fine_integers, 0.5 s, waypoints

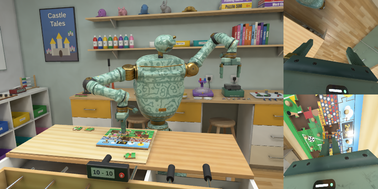R 444 -318 72, 0 1 -100, 94 -33 0, 10. L 354 415 359, 0 0 -100, 0 100 0, 110. Base. Camera 1667 -394 555, -97 15 -21, 16 99 -2
44373,-31790,7162,-25588,-18102,-114,1042,35361,41465,35923,1,-31411,-5,11000,0,0,0

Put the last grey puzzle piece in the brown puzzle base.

45809,-30595,6172,-23344,-20951,-156,43,35350,41462,35921,0,-31407,6,11000,-4,-19,-1
